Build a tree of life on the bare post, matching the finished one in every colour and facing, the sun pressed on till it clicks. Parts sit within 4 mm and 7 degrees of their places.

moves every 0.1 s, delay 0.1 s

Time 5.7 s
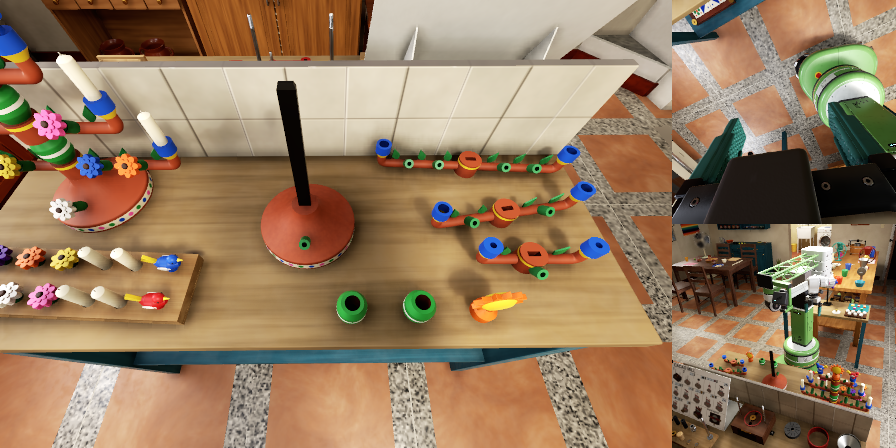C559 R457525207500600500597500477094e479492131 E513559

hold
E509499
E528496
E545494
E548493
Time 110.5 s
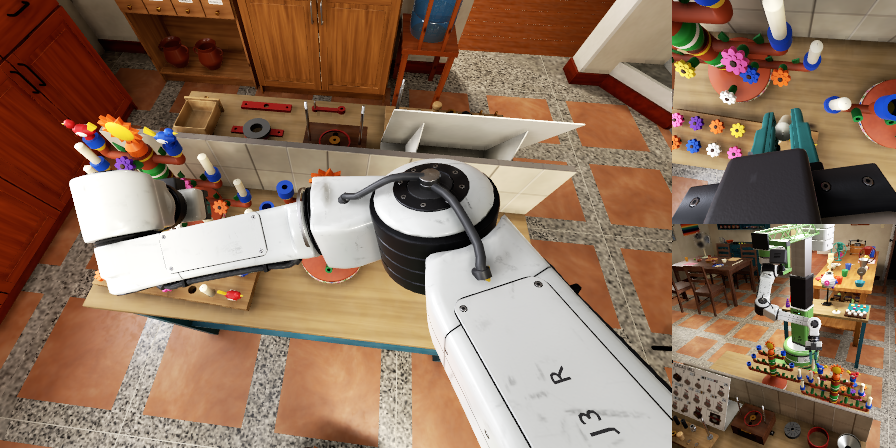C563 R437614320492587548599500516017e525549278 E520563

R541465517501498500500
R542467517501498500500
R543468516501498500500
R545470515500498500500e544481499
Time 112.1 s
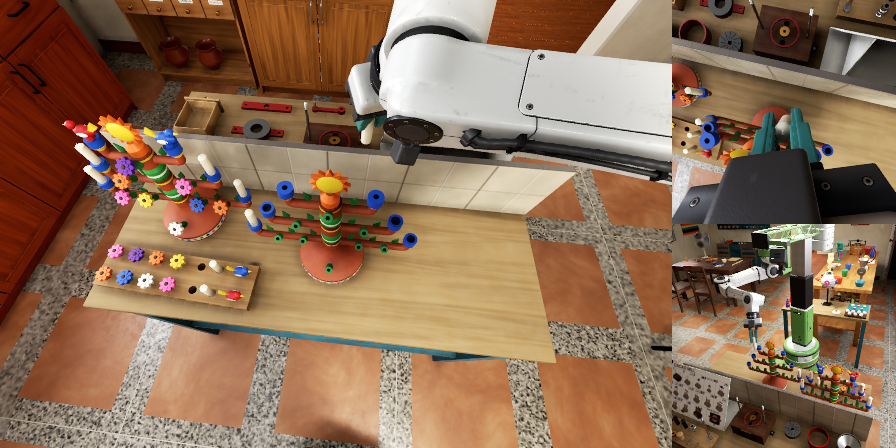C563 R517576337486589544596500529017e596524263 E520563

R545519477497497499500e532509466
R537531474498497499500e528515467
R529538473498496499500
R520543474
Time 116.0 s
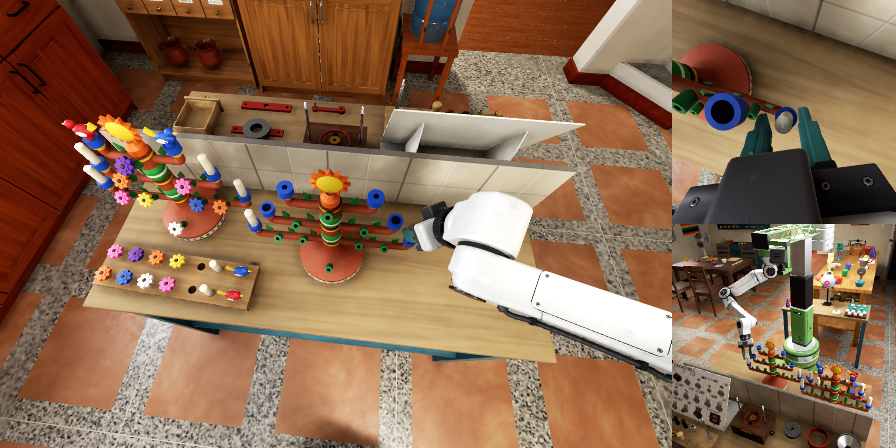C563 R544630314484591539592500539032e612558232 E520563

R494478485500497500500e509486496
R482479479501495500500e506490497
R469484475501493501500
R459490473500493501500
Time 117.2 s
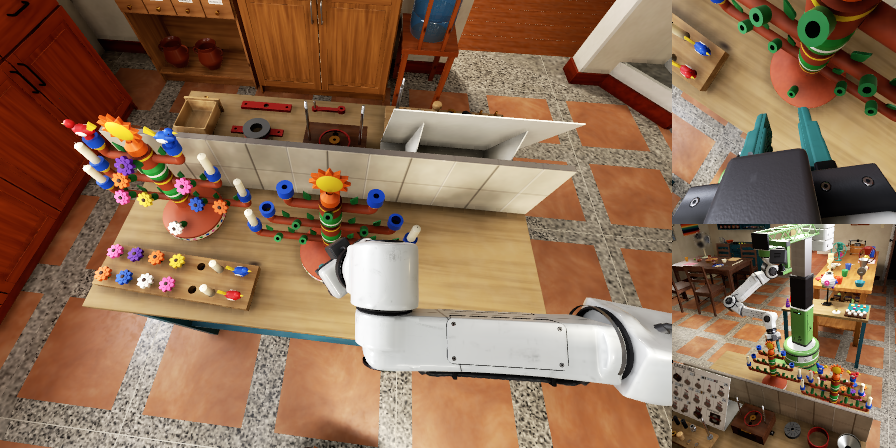C563 R498626294474590534579500561032e596566246 E520563

R448517495499495500500e457517520
R448517495500495500500e456515518
R448517495500495500500e455514516
R449517496500496500500e454513514
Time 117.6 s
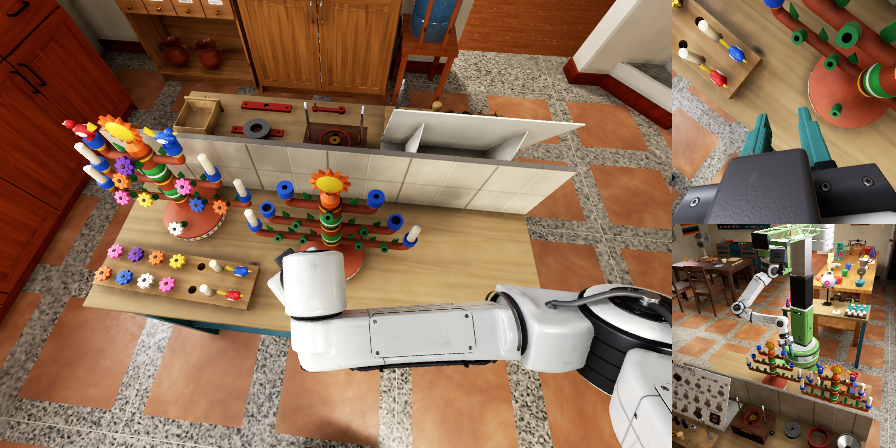C563 R476634292472591531575500567032e578573255 E520563

R448517496500496500500e453511512
R448516496500496500500e452509509
R448516495500495500500e452507507
R448516495500495501500e452505505
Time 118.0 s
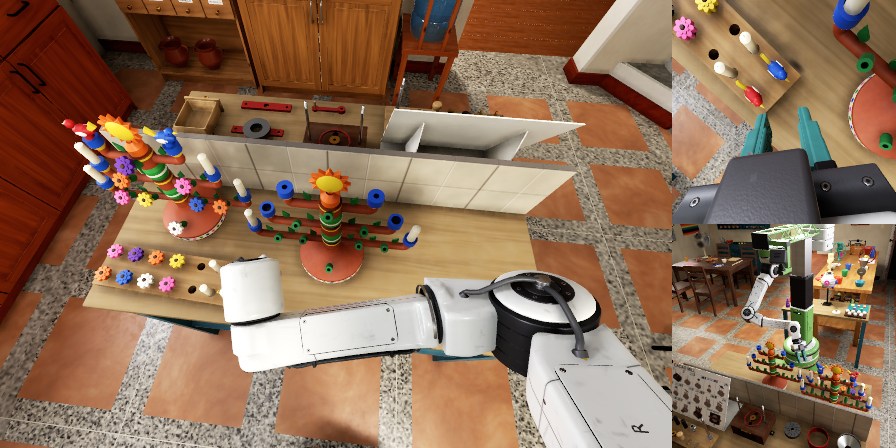C563 R455641290471591529571500571032e558577260 E520563

R450516495501496501500e453503503
R452515495501496501500
R461513496500495500500
R474511498500495500500
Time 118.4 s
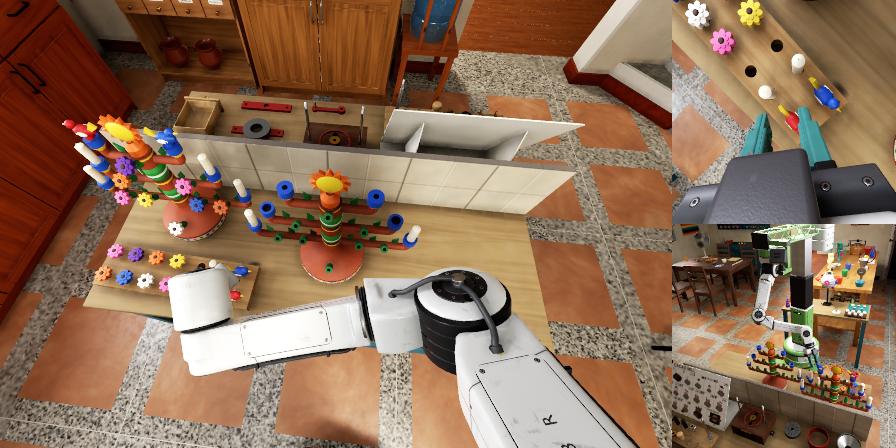C563 R434648288468591528566500575032e538579262 E520563

R487506500
R495502500
hold
hold
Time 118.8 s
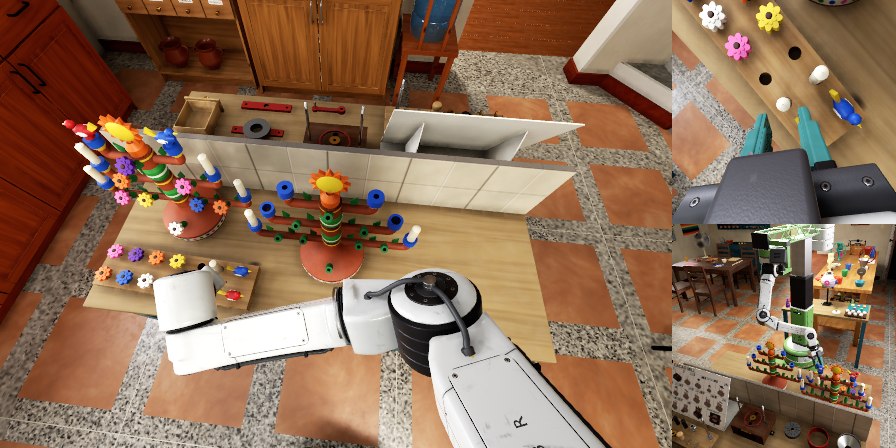C563 R429650288468591526563500578032e530579261 E520563

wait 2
R497507502
R495514504
R493518505
R493518505e488502497
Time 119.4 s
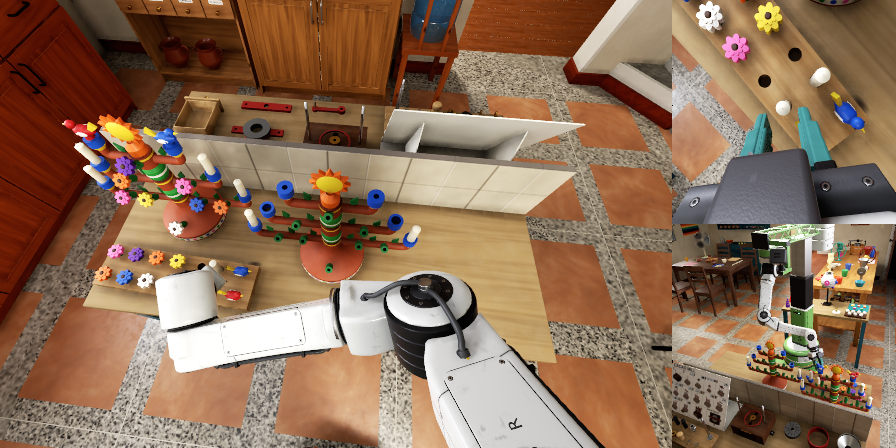C563 R428653289467591526563500577032e529580260 E520563

R494517505e488501497
R495515504e490502496
R495512503e491502496
R497510502e493502497
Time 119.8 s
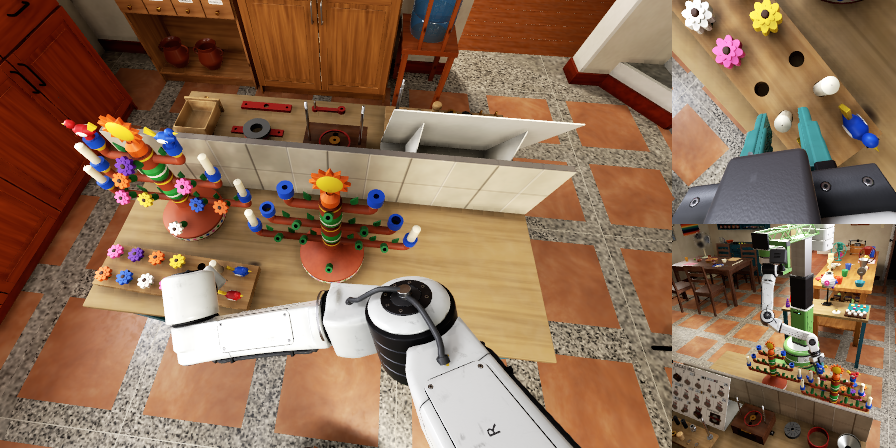C563 R425660291467591527563500578032e524581259 E520563

R498505501
hold
hold
R500499500500500500481
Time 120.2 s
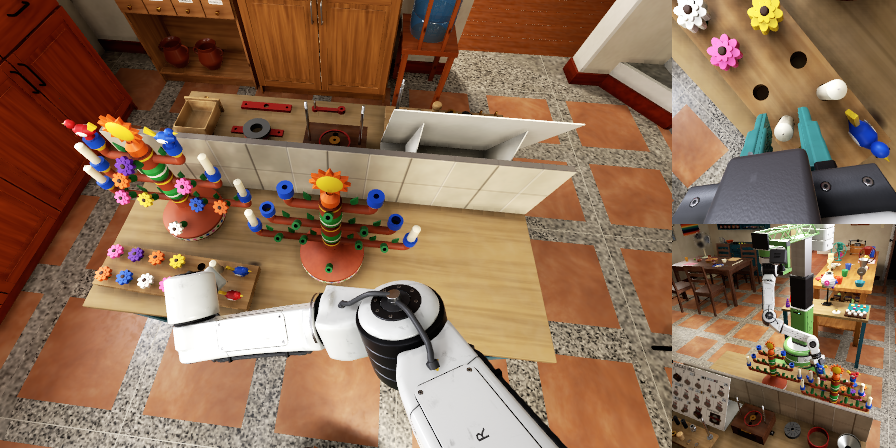C563 R424663291467591527563500577032e522581258 E520563

hold
hold
hold
hold
hold
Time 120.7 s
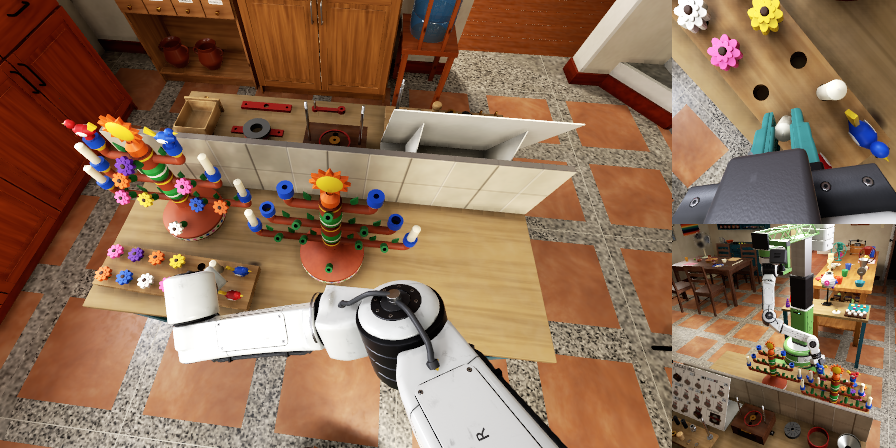C563 R424663291467591526563500577018e522581258 E520563

R500498500
R500493500500500500495
R500487500
R500482501500501500500
R500479502500503500500
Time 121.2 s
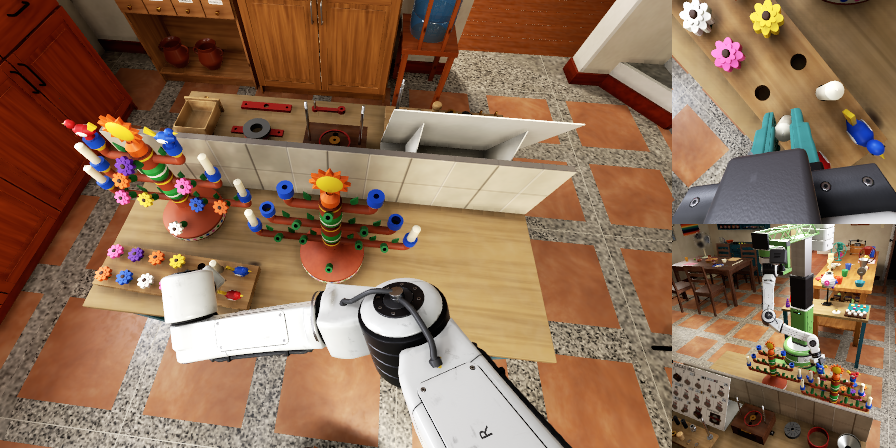C563 R424660291467591527563500577017e523580259 E520563

R500472508499507499500e499488510
R499463515497511497500e493481514
R500455521495514495500e488475517
R502452523494516494500e486473516
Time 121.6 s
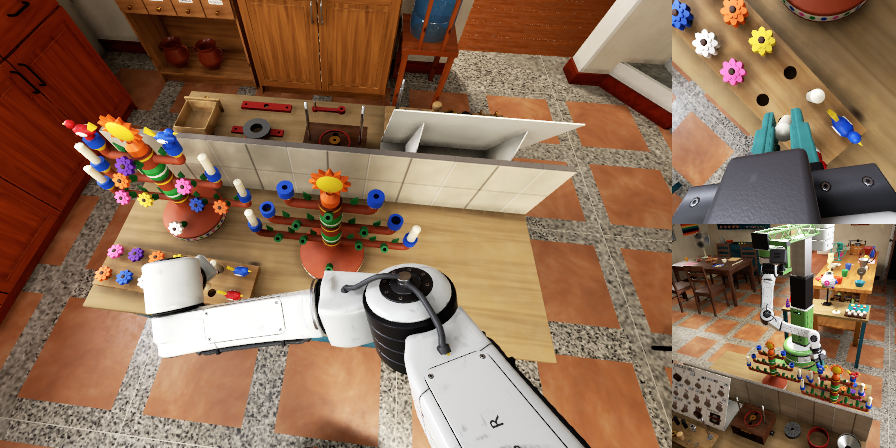C563 R424649295471592528570500571017e523576263 E520563

R506451524493517495500e489472515
R511452523493518495500e493473514
R516455521495518496500e499478512
R519459518496519497500e504481511
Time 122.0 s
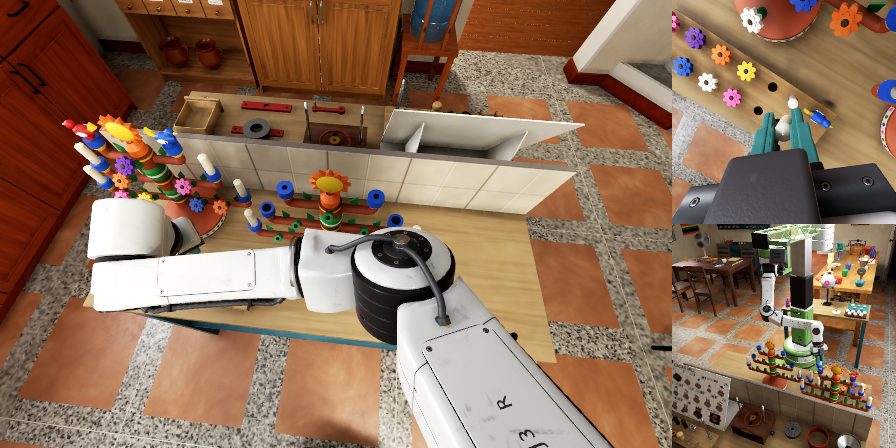C563 R427629304485596524585501552017e518565269 E520563

R523464517497519499500
R525469516499520500500
R527474514501520500500
R529479513502519500500
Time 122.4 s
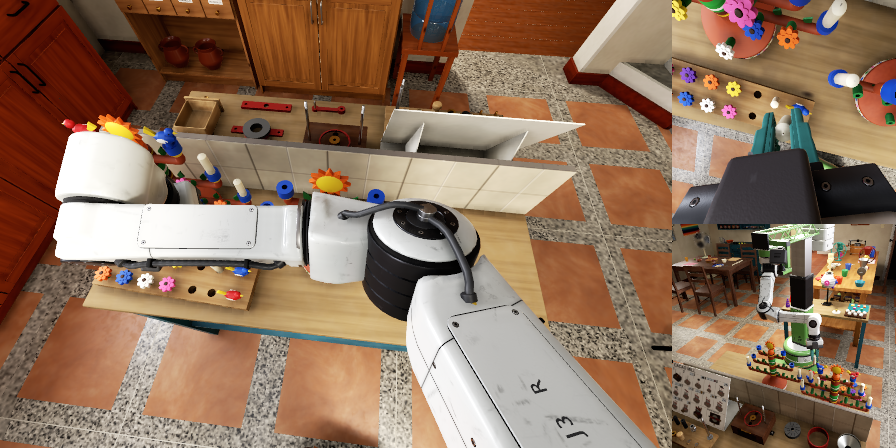C563 R436613312493597523596501527017e522559273 E520563

R530484513503519500500
R530488512504519500500
R529492511505519499500e515501501
R529495511505519499500
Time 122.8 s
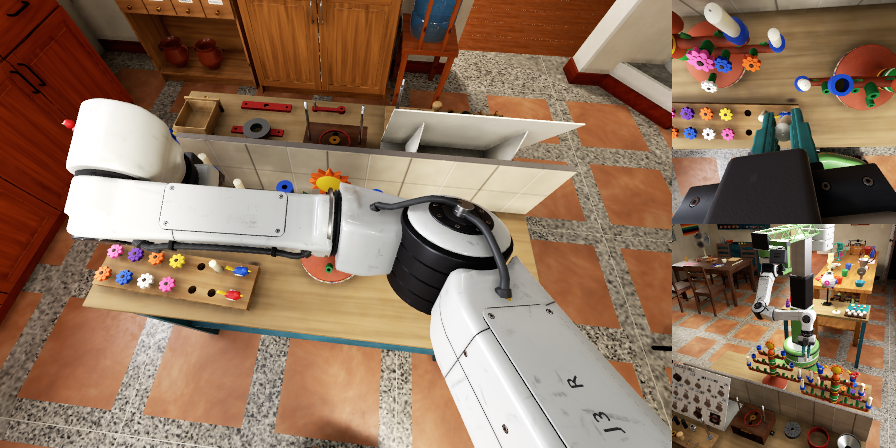C563 R448606317500596528600500499017e529559274 E520563

R527498510505519499500
R526501510506519499500
R523503509506519498500
R521504507505519498500
